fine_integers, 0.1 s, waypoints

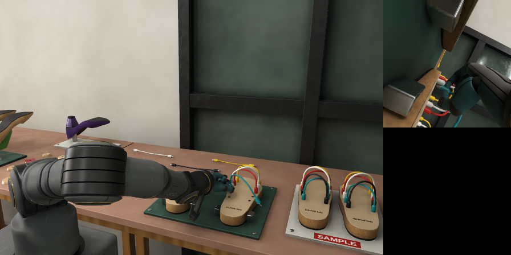R 442 -311 59, 58 -73 -36, 80 59 11, 0, tips 14 29 91, 16 46 92, 5 38 53. Base. Camera -371 -529 454, 89 38 -26, 39 -92 -1
44160,-31128,5868,9612,17276,-5074,0,1397,2947,9051,1552,4579,9215,534,3753,5271,0,0,0

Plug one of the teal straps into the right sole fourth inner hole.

44160,-31128,7068,9646,17339,-5051,0,1843,5198,7450,2101,2434,7416,532,3802,5240,0,1,0
